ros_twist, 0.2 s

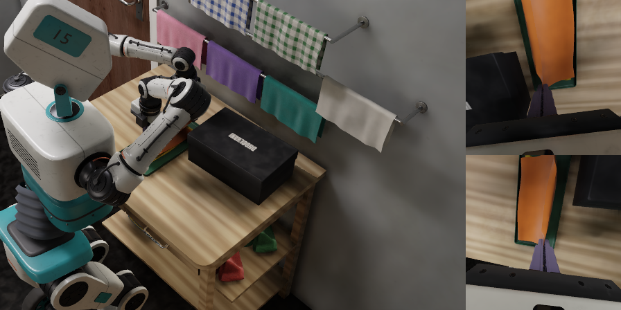R 342 9 94, -1 9 -100, 12 -99 -9, 3. L 554 40 89, 14 -4 -99, -12 99 -5, 3. Base. Camera -470 -1209 1480, 50 51 -70, 75 -65 7

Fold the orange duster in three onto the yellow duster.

right_twist: {linear: {x: -0.004, y: 0.013, z: 0.039}, angular: {x: 0.00, y: 0.00, z: 0.00}}
right_gripper: {position: 0.005}
left_twist: {linear: {x: 0.000, y: 0.011, z: 0.042}, angular: {x: 0.00, y: 0.00, z: 0.00}}
left_gripper: {position: 0.000}
cmd_vel: {linear: {x: 0.000, y: 0.000}, angular: {z: 0.00}}
